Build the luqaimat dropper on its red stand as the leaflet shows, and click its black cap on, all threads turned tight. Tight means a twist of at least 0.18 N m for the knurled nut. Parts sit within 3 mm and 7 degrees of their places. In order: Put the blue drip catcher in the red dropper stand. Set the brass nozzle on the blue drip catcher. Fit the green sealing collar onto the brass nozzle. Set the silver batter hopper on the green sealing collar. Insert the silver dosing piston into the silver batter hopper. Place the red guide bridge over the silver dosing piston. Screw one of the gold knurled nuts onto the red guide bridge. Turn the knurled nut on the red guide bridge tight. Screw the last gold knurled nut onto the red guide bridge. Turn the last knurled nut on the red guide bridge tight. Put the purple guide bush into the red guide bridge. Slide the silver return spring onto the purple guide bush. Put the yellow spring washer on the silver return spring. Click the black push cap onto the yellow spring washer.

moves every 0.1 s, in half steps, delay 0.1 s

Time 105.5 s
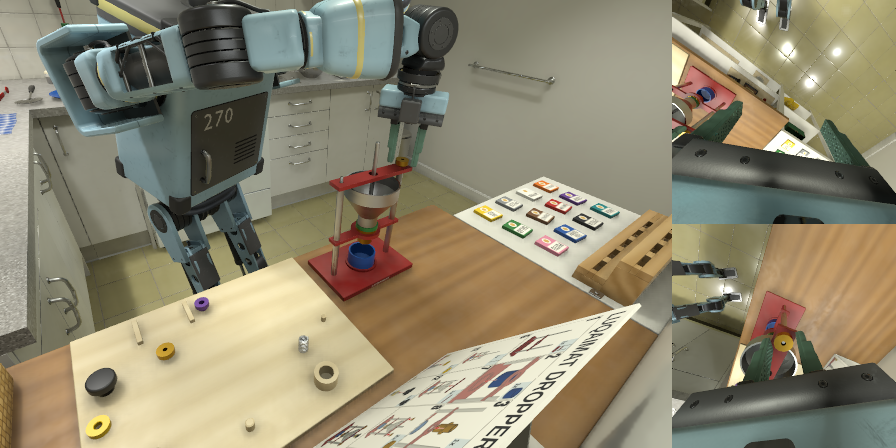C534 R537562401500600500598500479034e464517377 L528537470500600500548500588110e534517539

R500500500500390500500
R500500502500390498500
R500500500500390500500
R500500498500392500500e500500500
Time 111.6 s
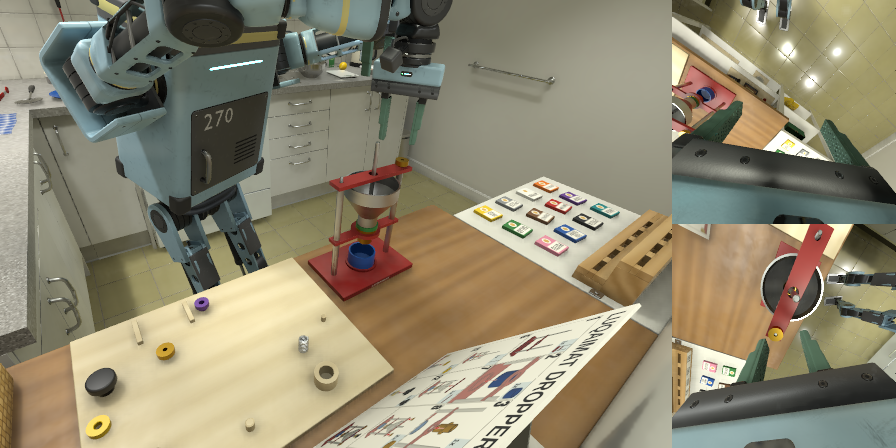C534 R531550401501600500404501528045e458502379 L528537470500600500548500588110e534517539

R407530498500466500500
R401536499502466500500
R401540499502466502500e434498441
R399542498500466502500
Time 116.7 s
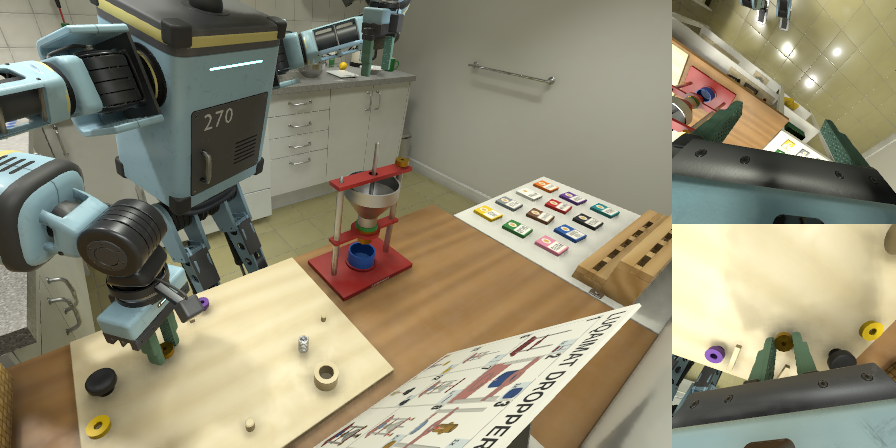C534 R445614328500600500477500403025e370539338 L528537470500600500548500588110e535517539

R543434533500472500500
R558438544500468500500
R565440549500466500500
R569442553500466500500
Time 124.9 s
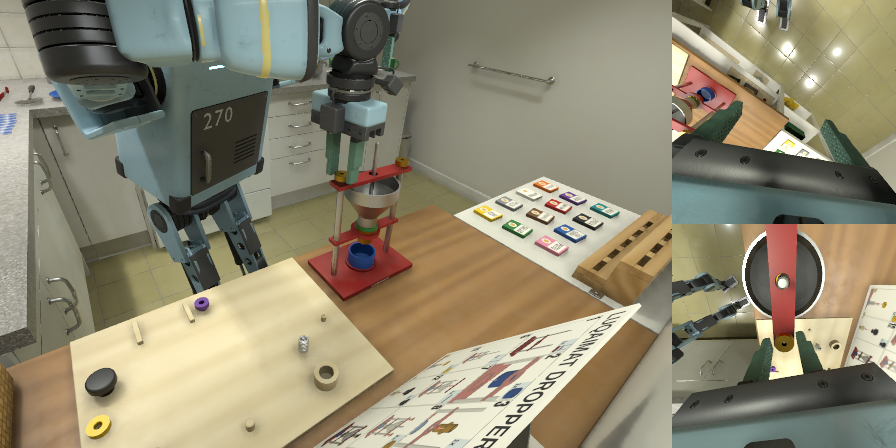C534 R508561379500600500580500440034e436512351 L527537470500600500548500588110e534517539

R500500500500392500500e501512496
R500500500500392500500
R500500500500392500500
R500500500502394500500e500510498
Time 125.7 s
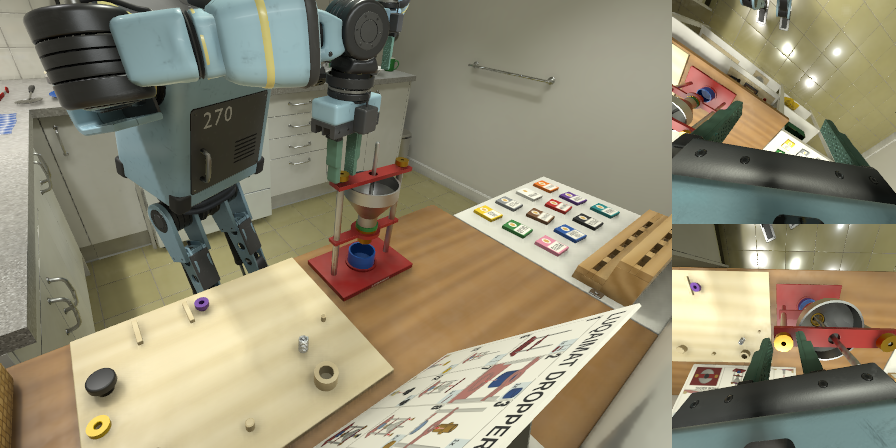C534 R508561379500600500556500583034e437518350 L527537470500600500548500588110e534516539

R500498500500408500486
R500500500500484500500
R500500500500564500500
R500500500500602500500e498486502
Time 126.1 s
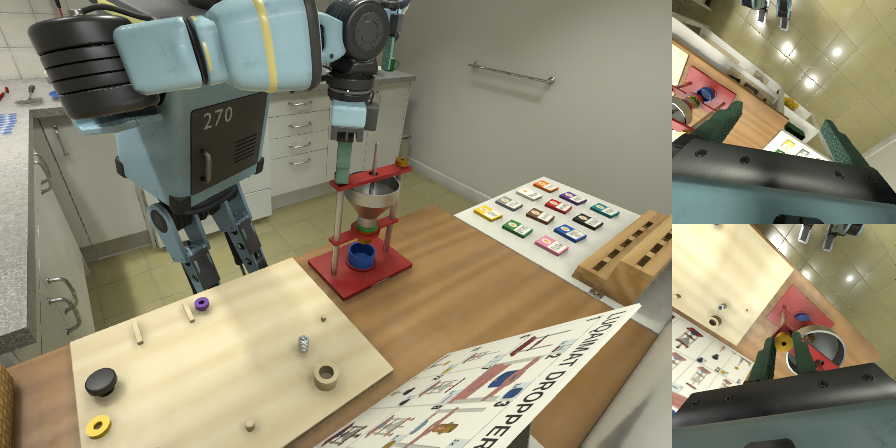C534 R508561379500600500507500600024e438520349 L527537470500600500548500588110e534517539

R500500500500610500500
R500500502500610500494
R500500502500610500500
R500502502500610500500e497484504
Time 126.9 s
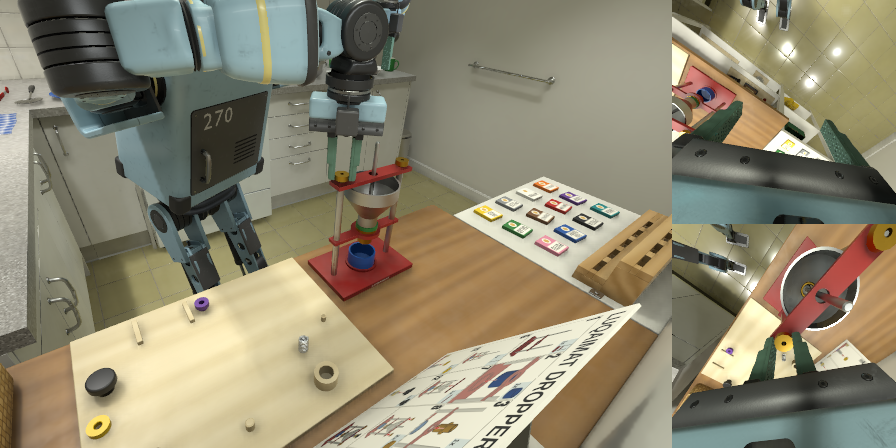C534 R508561379500600500599500487024e436515350 L527537470500600500548500588110e534517539

R500502502500610500500
R500502502498610500500
R500502502498610500500
R500502502500610500500e501480508
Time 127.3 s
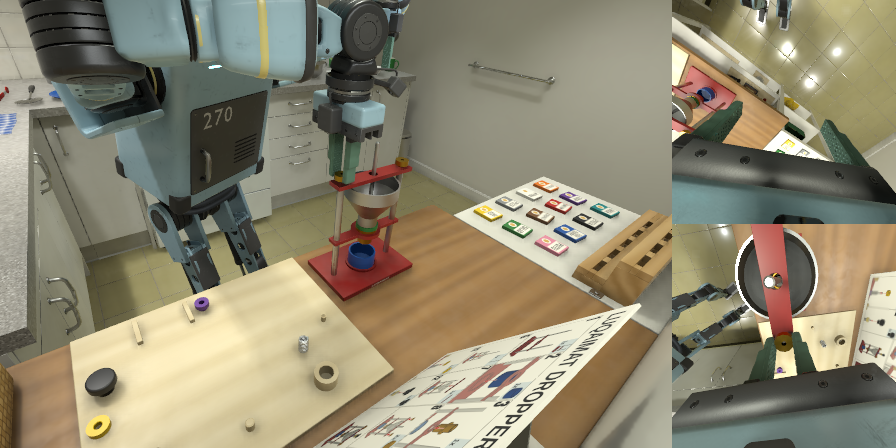C534 R508561379500600500557500418024e436511351 L527537470500600500548500588110e534516539

R500502502500610500500
R500502502500610500500
R500502502500610502500
R500502502500610502500e500480510
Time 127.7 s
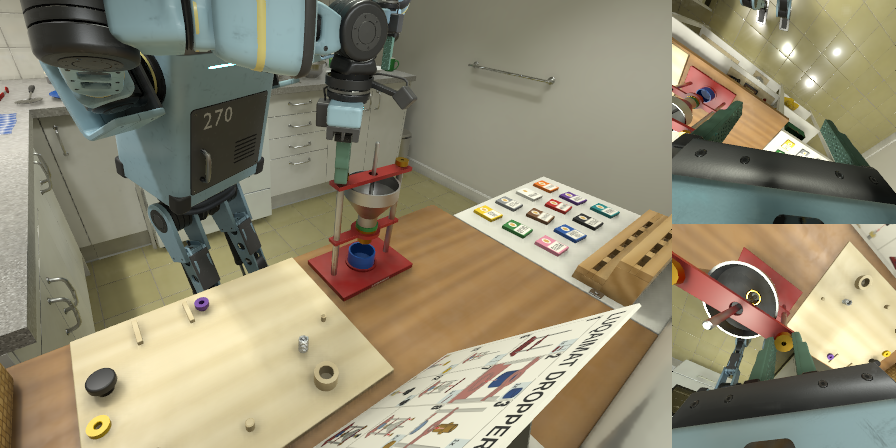C534 R508561379500600500478500402024e435508352 L527537470500600500548500588110e534517539

R500502502500610500500
R500502502500610500500
R500502502500610502500
R500502502500610502500e500476514
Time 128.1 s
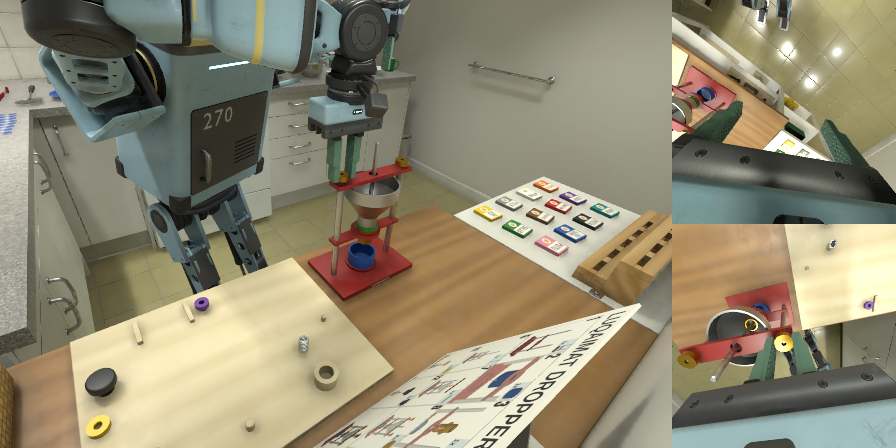C534 R508561379500600500413500450024e435504354 L528537470500600500548500588110e534517539

R500502502500610500500
R500502502500610502500
R500502502500610502500
R500502502500608502500e499474516
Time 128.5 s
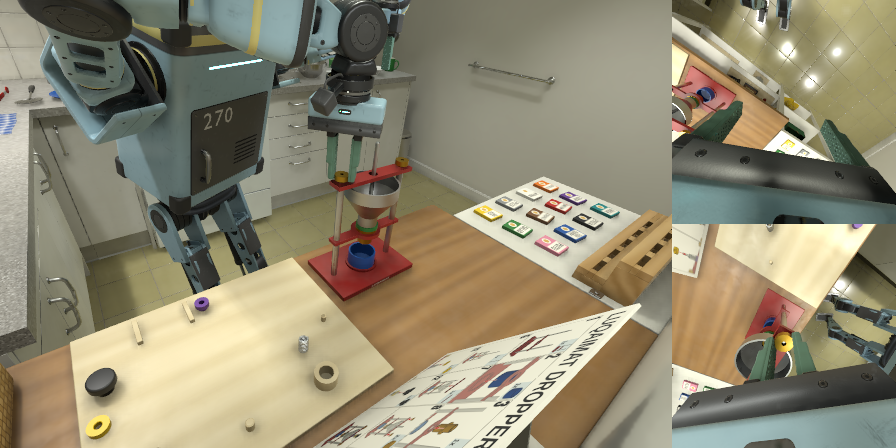C534 R508561379500600500405500530024e434499357 L527537470500600500548500588110e534517539

R498502502500600502500
R498502502500562502500
R498502502500522502500
R498502502500504500500
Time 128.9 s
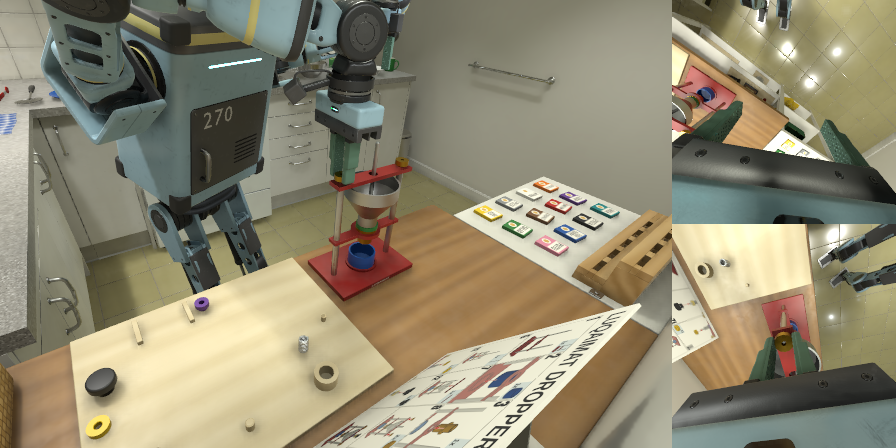C534 R508561379500600500444500583024e434494360 L528537470500600500548500588110e534516539

hold
hold
R500500500500500500500
hold
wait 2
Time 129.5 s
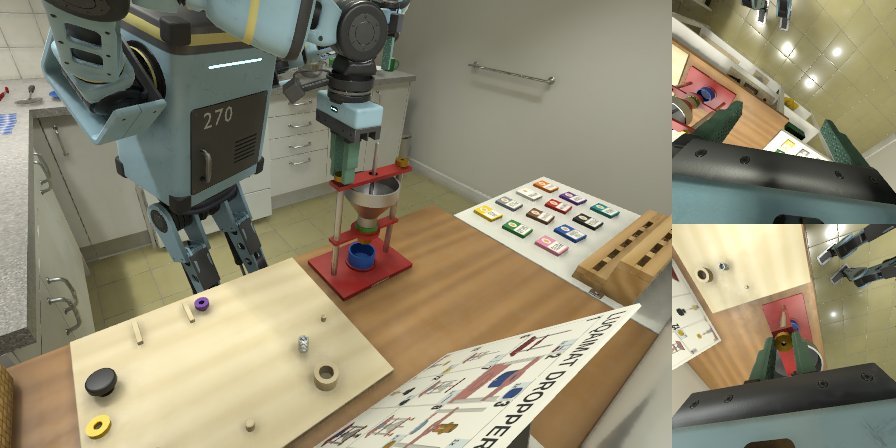C534 R508561379500600500447500585024e434494360 L527537470500600500548500588110e534516539

R498500502500452500510
R498502502500406500500
R500502500500390500500
R502500500500390500500
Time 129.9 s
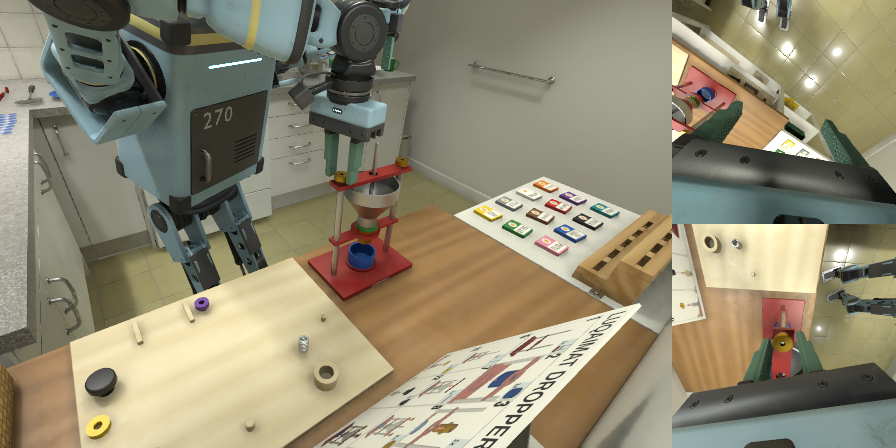C534 R508562380500600500415500553034e434497358 L527537470500600500548500588110e534516539

R500500498500390500500
R500500500500390500500e502518490
R500500500502390500500
R500498500502392500500
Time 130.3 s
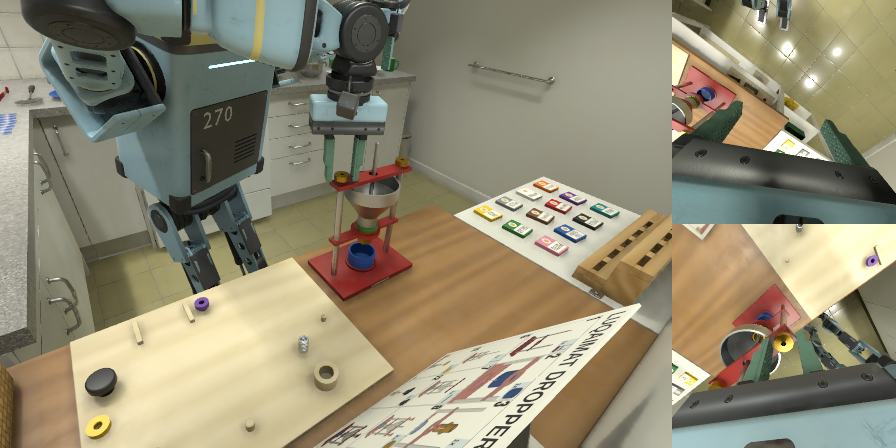C534 R508561380500600500404500473034e435502355 L527537470500600500548500588110e534516539

R500502500500392500500
R502500500500390498500
R500500500500390500500e501512494
R500502500500390500500
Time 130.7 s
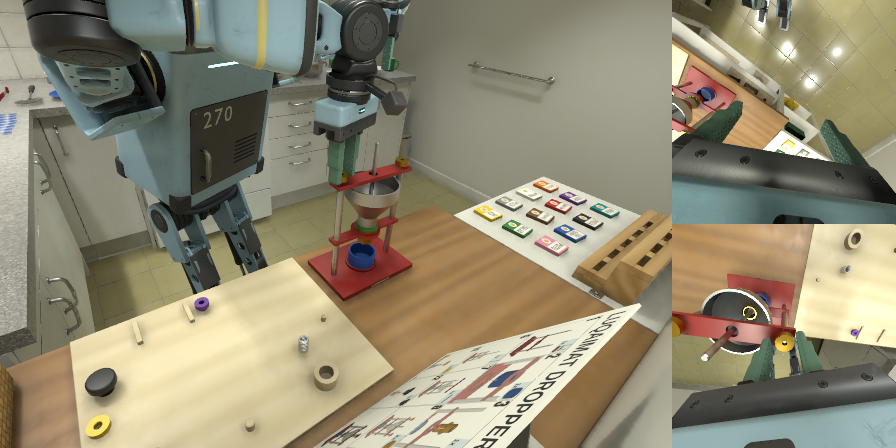C534 R508562379500600500454500411034e435507353 L528537470500600500548500588110e534516539

R500500500502390500500
R500498498502390500500
R500500498500390500500
R500500500500390500500e501512496
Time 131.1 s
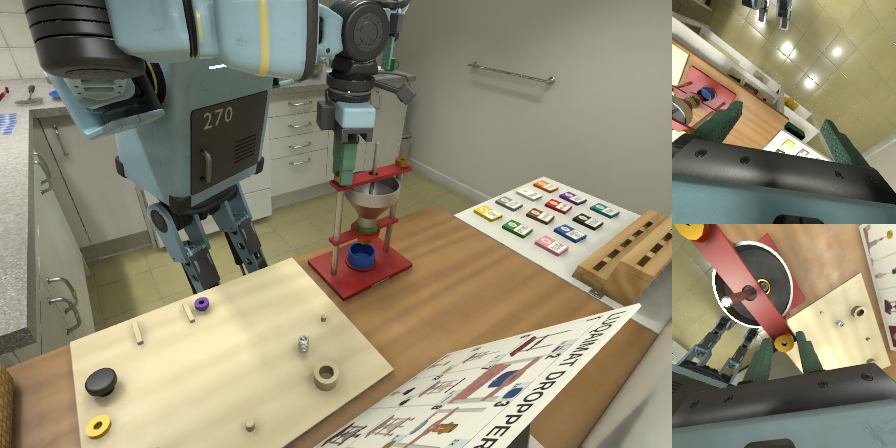C534 R508561379500600500535500406034e436510352 L527537470500600500548500588110e534516539

R500500502500390500500
R500500500500392500500
R500504500502390500500
R500500500502390500500e501512496
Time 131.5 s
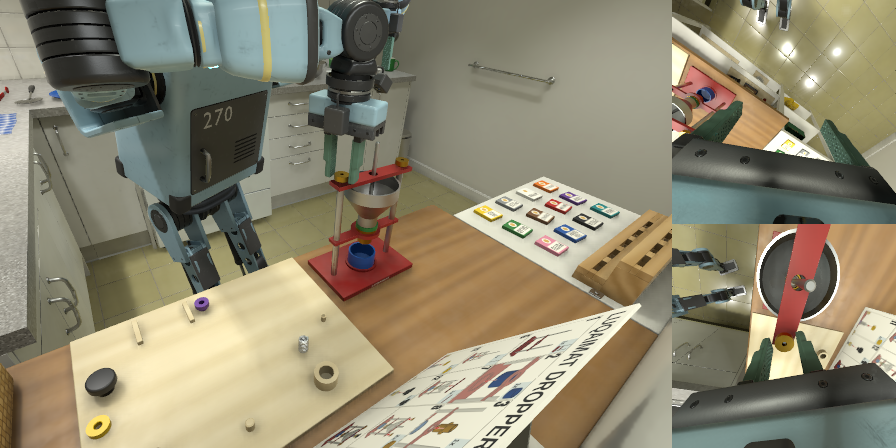C534 R508562379500600500592500462034e436514351 L527537470500600500548500588110e534516539

R500500500500390500500
R500498500500390500500
R500500500500390500500
R500502498500392500500e502508498
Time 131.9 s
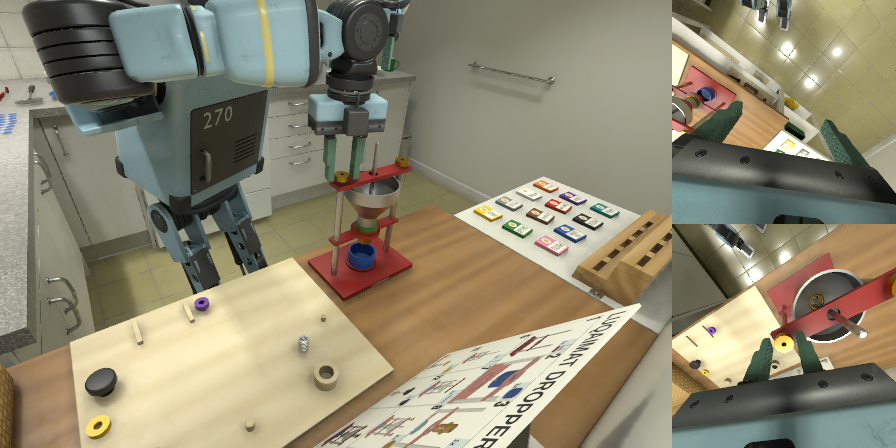C534 R508561379500600500590500543034e437517350 L527537470500600500548500588110e534516539

R500502500502390500500
R500500500502390500500
R500500500500390500500
R500500500500406500485
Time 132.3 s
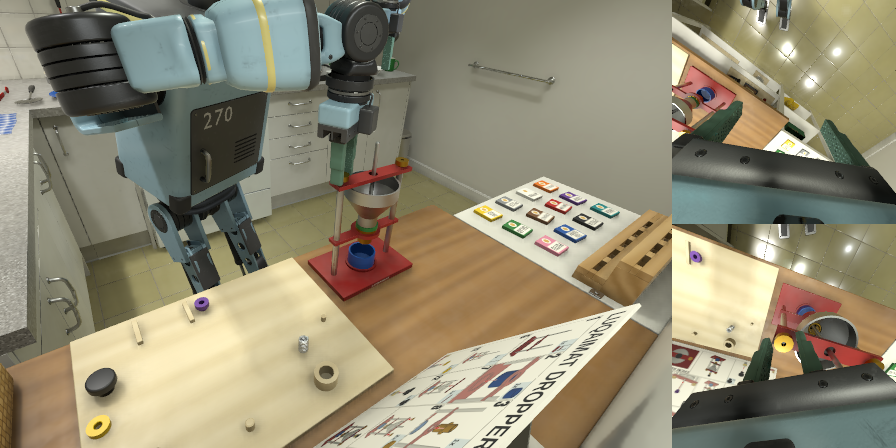C534 R508562379500600500530500595034e437519349 L528537470500600500548500588110e534516539

R500500500500482500500e502494502
R500500500500564500500
R500500500498602500500
R500500500498610500494
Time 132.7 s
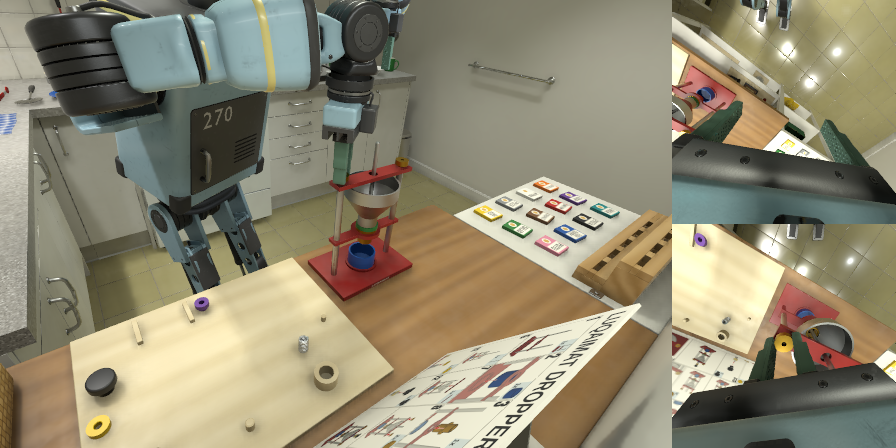C534 R508562379500600500534500594024e437519349 L527537470500600500548500588110e534516539

R500500500500612500500e499484504
R500500500500610500500
R500500500500610500500
R500500500500610500500
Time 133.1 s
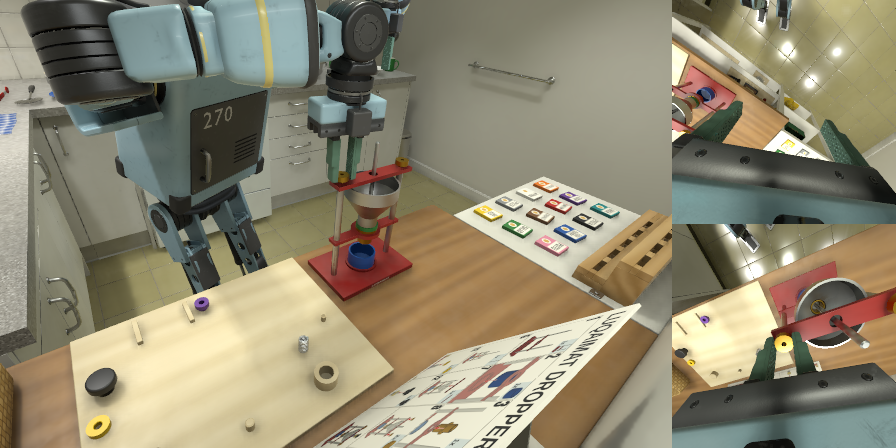C534 R508562379500600500588500547024e437517350 L527537470500600500548500588110e534516539

R500500500500610500500e499484504
R500500500500610500500
R500500500498610502500
R500500500500610502500
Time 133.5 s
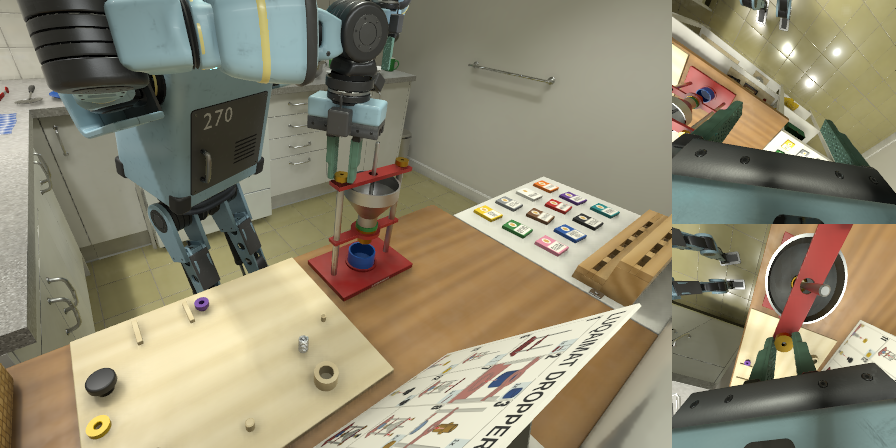C534 R508562379500600500590500457024e436514350 L528537470500600500548500588110e534517539

R500500500500610500500e497482506
R500500500500610500500
R500500502500610500500
R500500502498610500500e497480508
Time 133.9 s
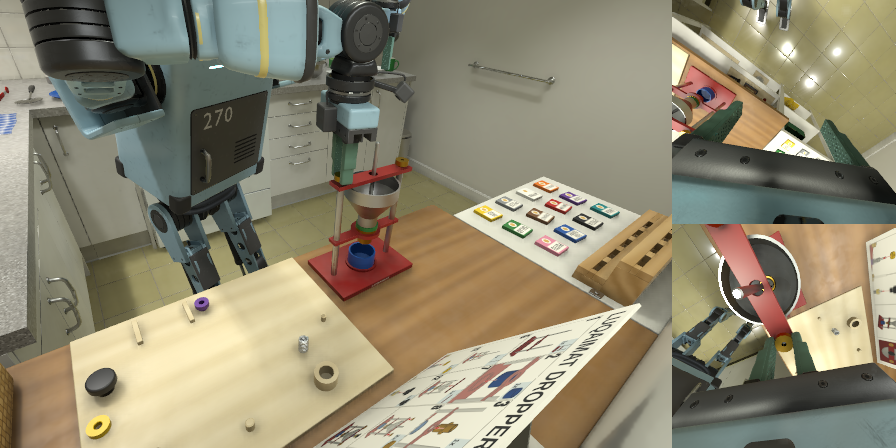C534 R508562379500600500530500404024e436511351 L527537470500600500548500588110e534516539

R500500502498610502500
R500500502500610502500
R500500502500610500500
R500500502500610500500e498478510
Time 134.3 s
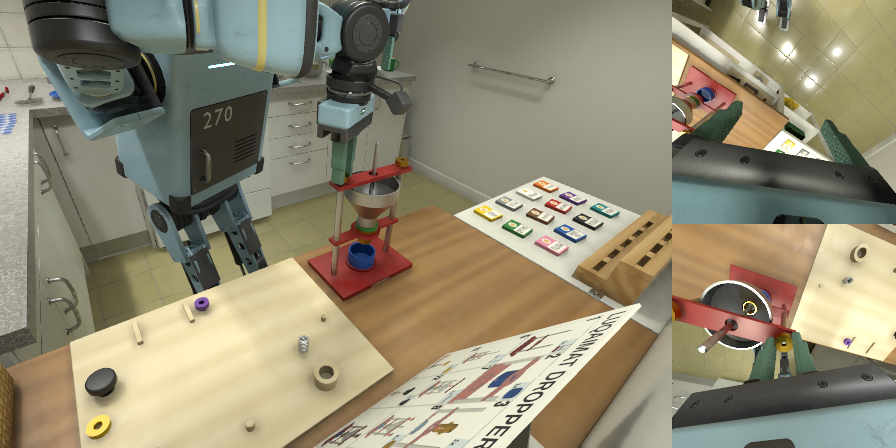C534 R508562379500600500449500414024e435507353 L527537470500600500548500588110e534516539

R500500502500610500500
R500500502500610502500
R500500502500610502500
R500500502498610502500e498476514
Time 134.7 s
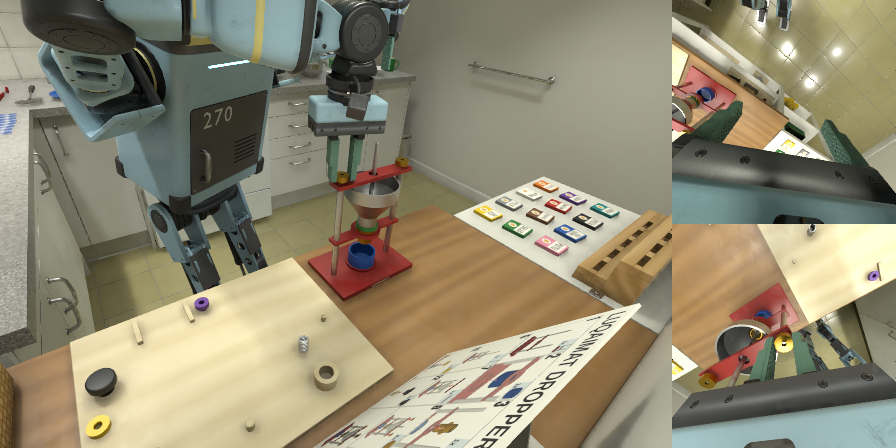C534 R508562379500600500402500479024e435503355 L527537470500600500548500588110e534516539

R500500502498610502500
R500500502500610500500
R500500502500608500500e499474516
R500502502500600500500
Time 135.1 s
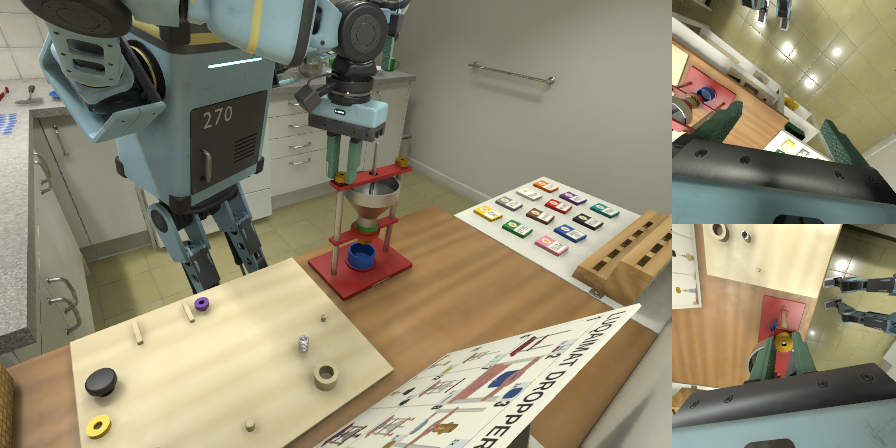C534 R508562379500600500419500558024e434498357 L528537470500600500548500588110e534516539

R500500502500562500500
R500500502500522502500
hold
hold
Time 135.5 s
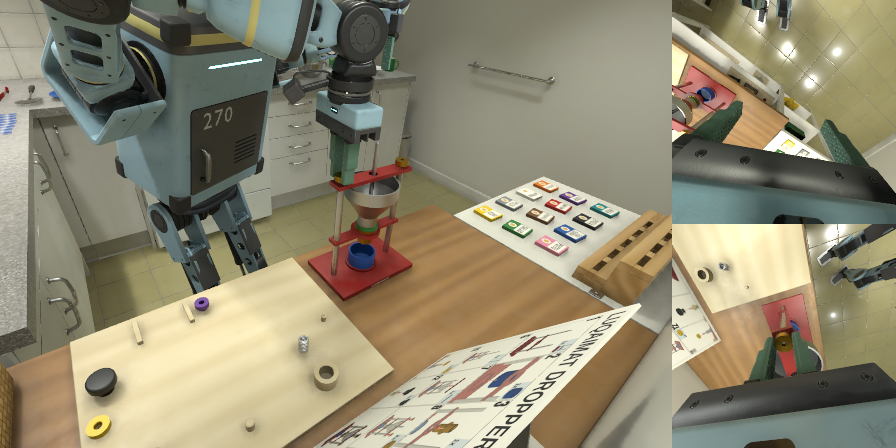C534 R508562379500600500446500584024e434495360 L528537470500600500548500588110e534517539

R500500502500452500510
R500500502500406500500
R500500500502390500500
R500502498502390500500
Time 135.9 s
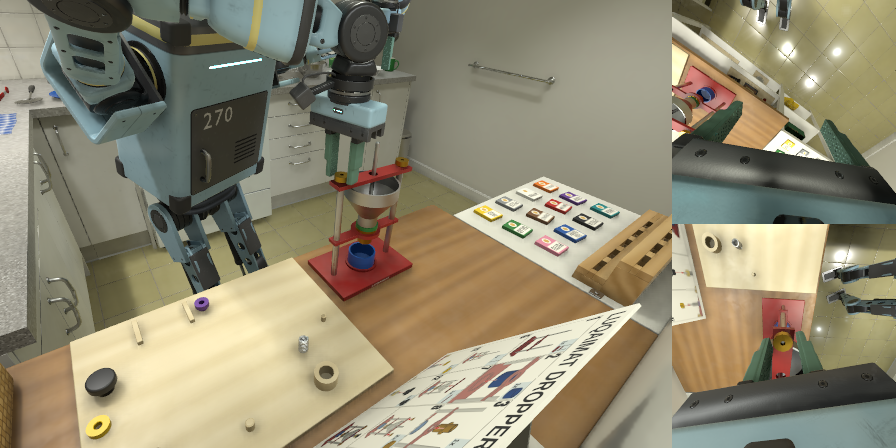C534 R508562380500600500421500561034e435497358 L527537470500600500548500588110e534517539

R500500498500392498500
R500500500500390498500e500516490
R500500500500390500500
R500500500500390500500
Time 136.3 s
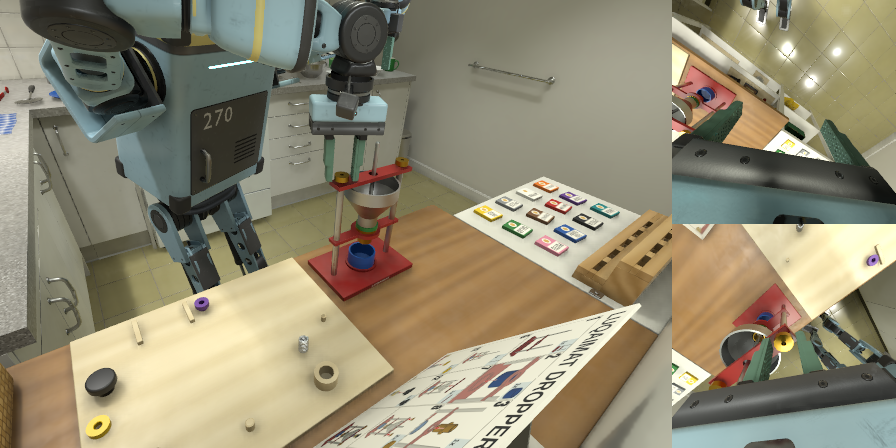C534 R508562379500600500404500473034e435502355 L527537470500600500548500588110e534516539

R500502500502390500500
R500500500500390500500
R500500500500390500500e505516495
R500500500500390500500
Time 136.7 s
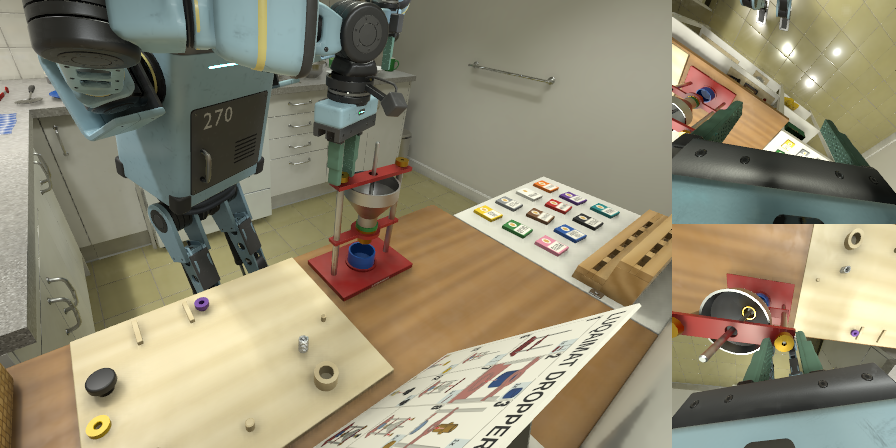C534 R508562379500600500455500411034e435507353 L528537470500600500548500588110e534517539

R500500500502392500500
R500500500502392500500e501514494
R500500498500390500500
R500500500500390500500
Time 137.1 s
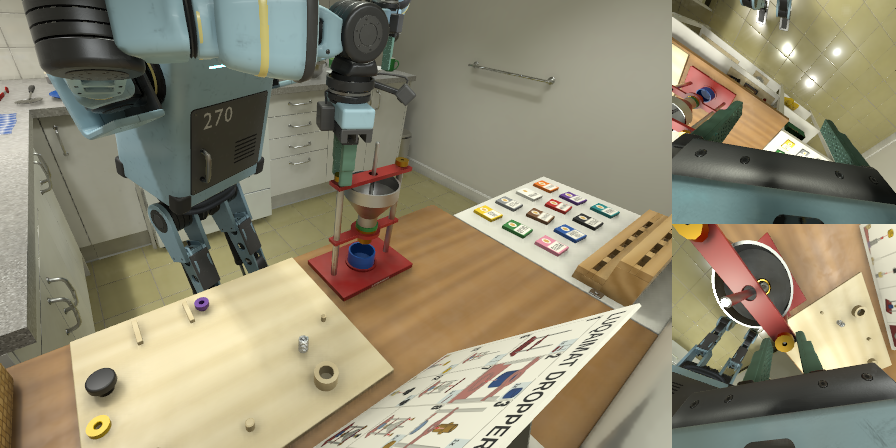C534 R508562379500600500535500406034e436510352 L528537470500600500548500588110e534517539

R502500500502390500500
R500500500502390500500e501512496
R500500500500390498500
R500498500500390498500
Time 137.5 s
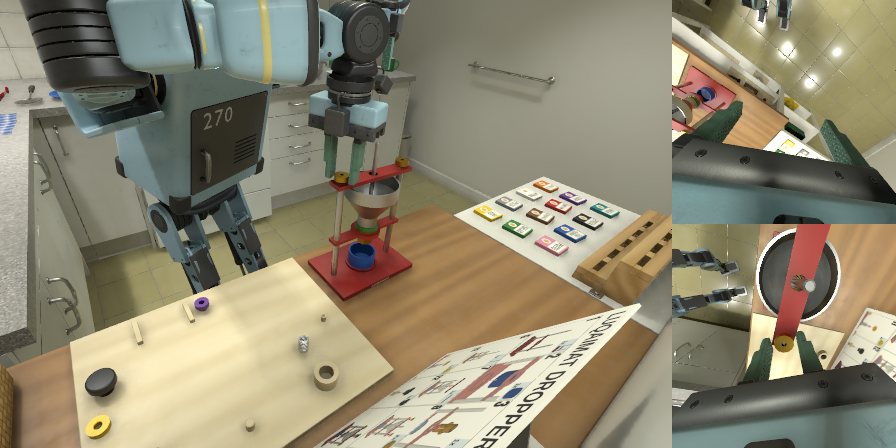C534 R508562379500600500593500462034e436514351 L528537470500600500548500588110e534517539

R500502500500390500500
R500502500500390500500e504510499
R500500500500390500500
R500498500500390500500
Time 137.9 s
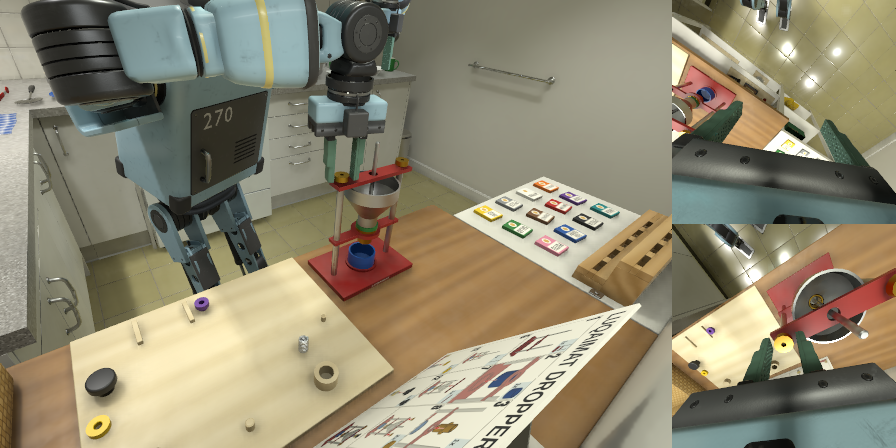C534 R508562379500600500590500543034e437517350 L528537470500600500548500588110e534517539

R500500500500390502500
R500500500500390502500e504508501
R500500500500390500500
R500500500500406500485
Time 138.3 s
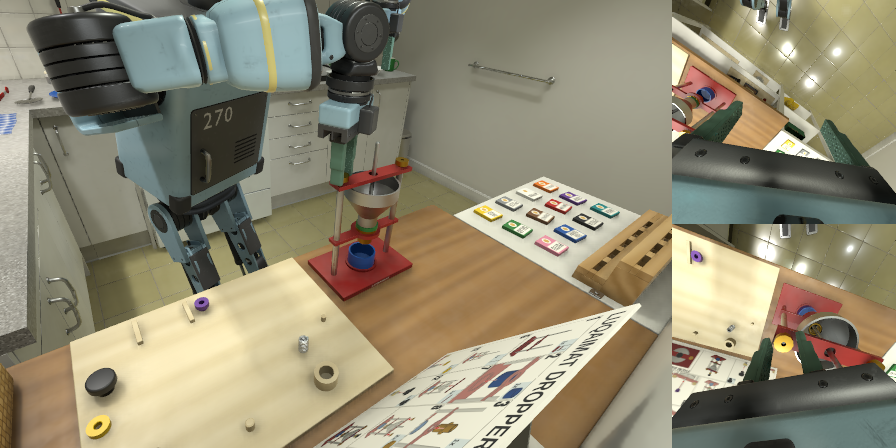C534 R508562379500600500529500596034e438519349 L528537470500600500548500588110e534517539

R500502500500482500500
R500500500500564500500e498490502
R500500500500604500500
R500500500500610500500
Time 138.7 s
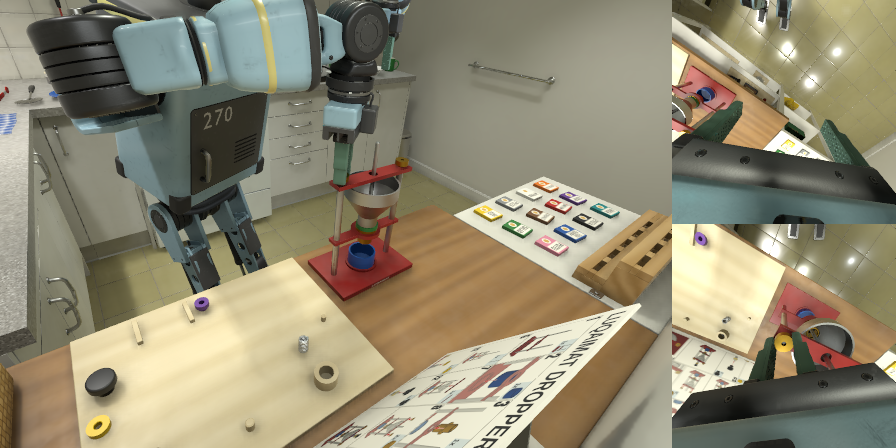C534 R508562379500600500534500594024e437520349 L528537470500600500548500588110e534516539

R500500500500610500494
R500500502500610500500e497482504
R500500502500610500500
R500500502500610500500
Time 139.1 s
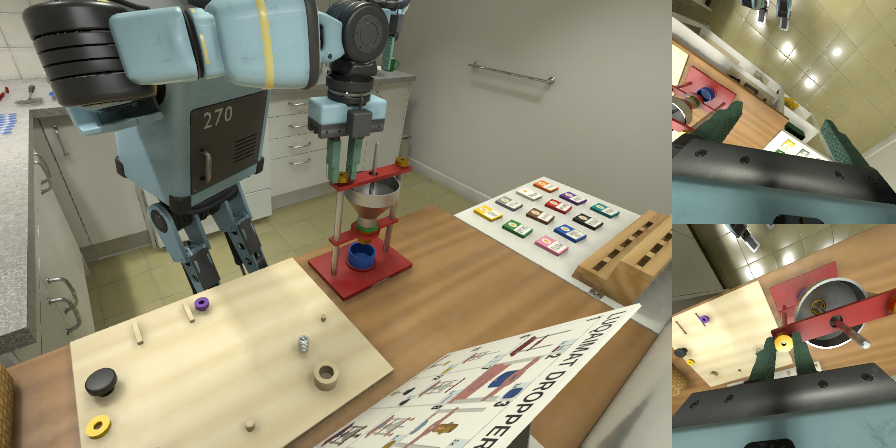C534 R508562379500600500592500538024e437517350 L528537470500600500548500588110e534516539

R500500502500610500500
R500500502500610500500e497484504
R500500502500610500500
R500500502500610500500
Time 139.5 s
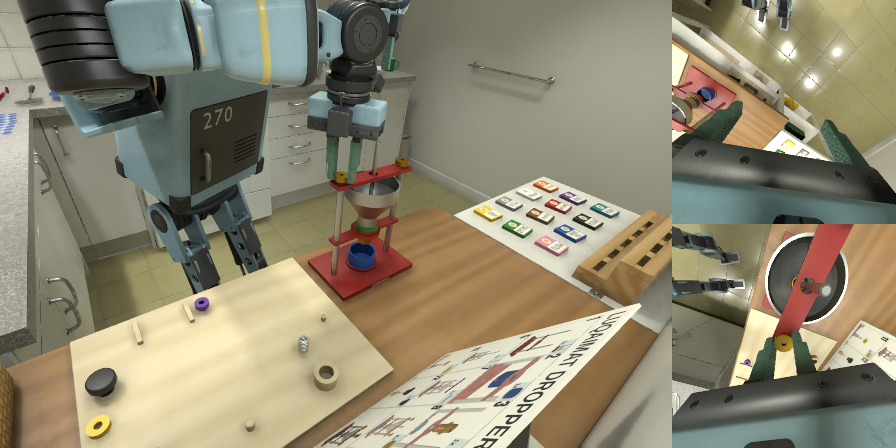C534 R508562379500600500591500458024e436514350 L528537470500600500548500588110e534516539

R500500502500610502500
R500500502500610502500e499480508
R500500502498610500500
R500500502498610500500
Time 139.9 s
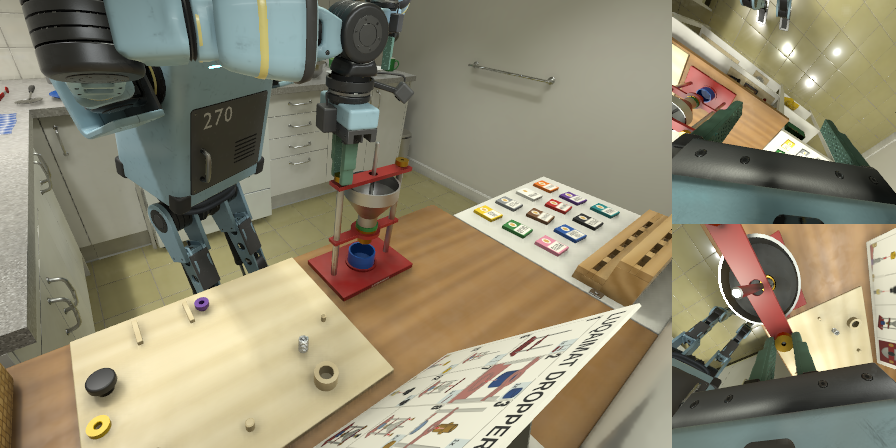C534 R508562379500600500530500405024e436511351 L527537470500600500548500588110e534516539

R500500502500610500500
R500500502500610500500e499480508
R500500502500610502500
R500500502500610502500
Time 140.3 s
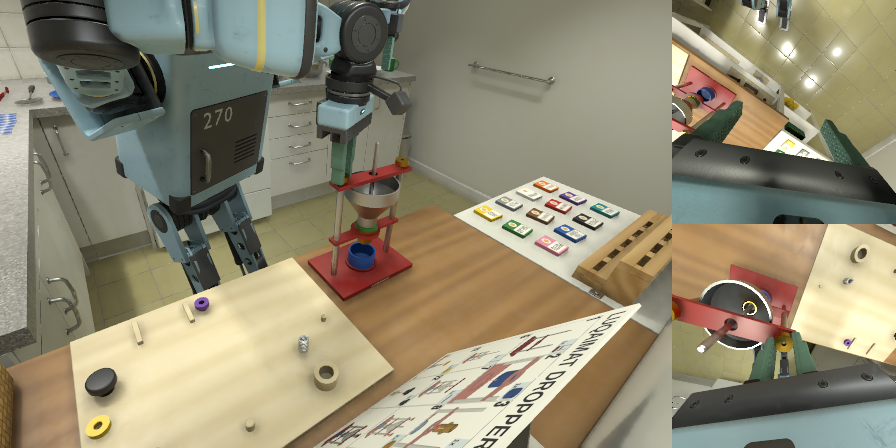C534 R508562379500600500459500409024e435507353 L528537470500600500548500588110e534517539

R500500502500610500500
R500500502500610500500e498480510
R500500502500610502500
R500500502500610502500
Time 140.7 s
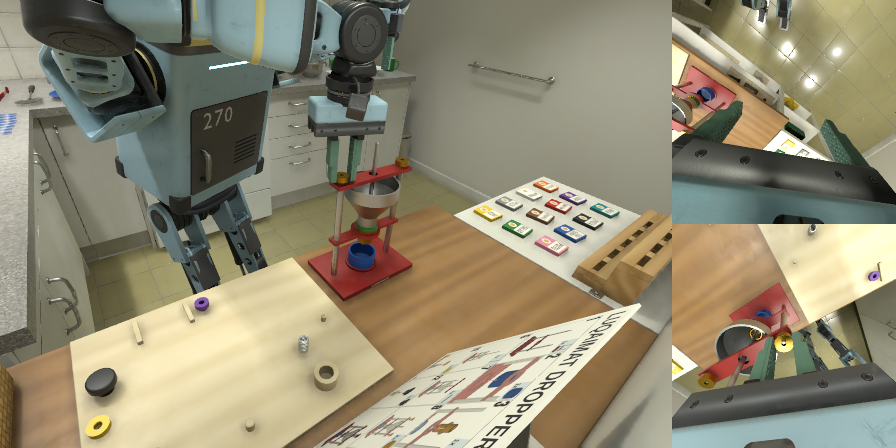C534 R508562379500600500402500479024e435504354 L527537470500600500548500588110e534517539

R500500502498610502500e499474516
R500500502498610502500
R500500502500608502500
R500502502500600500500
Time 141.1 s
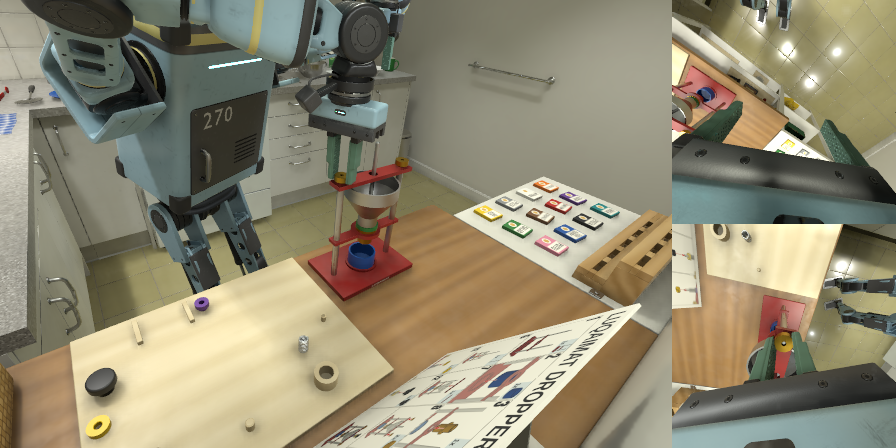C534 R508562379500600500418500558024e435499357 L528537470500600500548500588110e534516539

R498500502500562500500
R498500502500522500500
hold
hold
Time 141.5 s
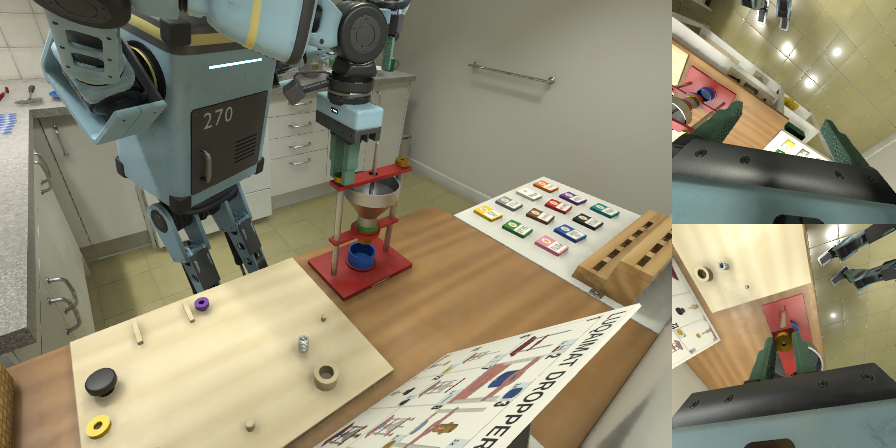C534 R508562379500600500446500584024e434496359 L528537470500600500548500588110e534517539

R500500502500456500510
R500500502502414500500
R500500500502398500500e500518488
R500500498500396500500
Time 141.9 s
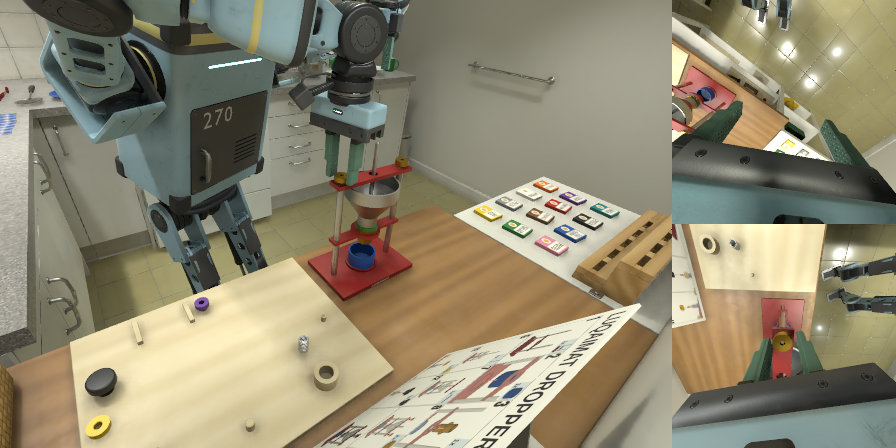C534 R508562380500600500417500556034e435498358 L527537470500600500548500588110e534516539

R500500498500396500500
R500500500500398500500
R500500500500398498500
R500500500502398498500
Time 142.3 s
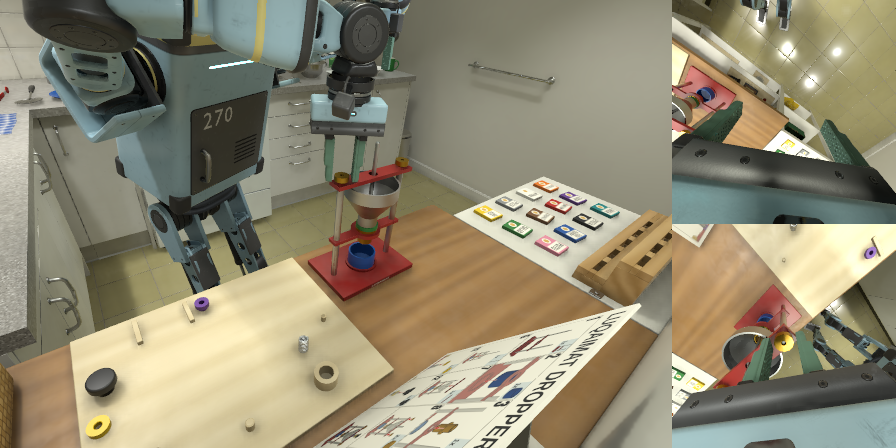C534 R508562380500600500402500481034e435502355 L528537470500600500548500588110e534517539

R500500500502398500500e499516492
R500502498500398500500
R500500500500398500500
R500502500500398500500
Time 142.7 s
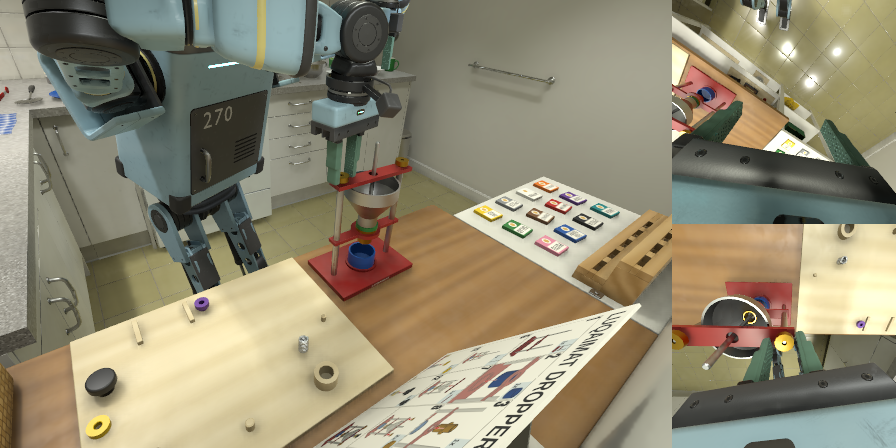C534 R508562379500600500443500418034e435506353 L527537470500600500548500588110e534516539

R502498500500396498500
R500500500500396500500e501510496
R500500500500398500500
R500500500500398500500
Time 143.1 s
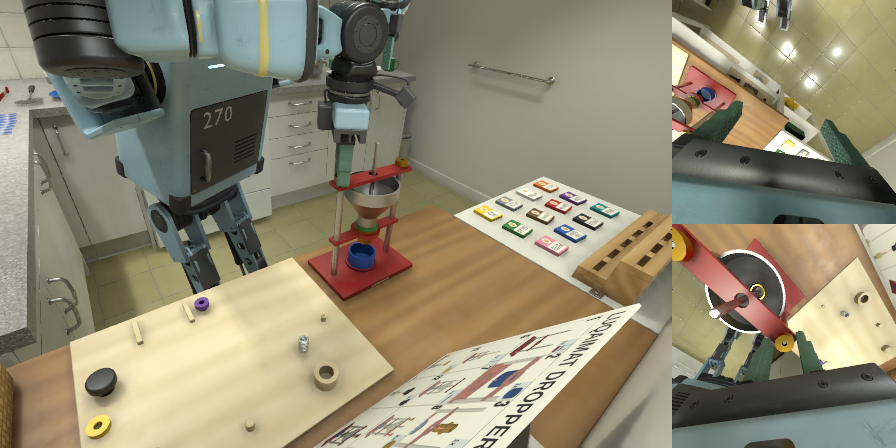C534 R508562379500600500507500400034e436510352 L528537470500600500548500588110e534516539

R500500500502398500500
R500500500502398500500
R500502498500398500500e503512496
R500500500500396500500
